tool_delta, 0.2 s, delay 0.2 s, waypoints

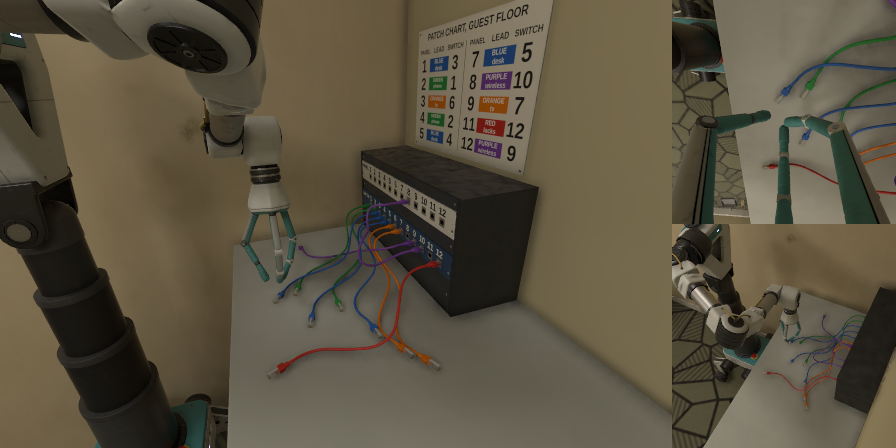R -147 369 584, 2 98 -18, 98 -5 -18, 16, tips 0 -29 199, 6 3 199, -6 4 200. Base. Camera 1262, -3 40 92, 100 6 0

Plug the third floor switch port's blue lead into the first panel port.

R524495527500499500499t500501500i500500500m501500500 B500501500
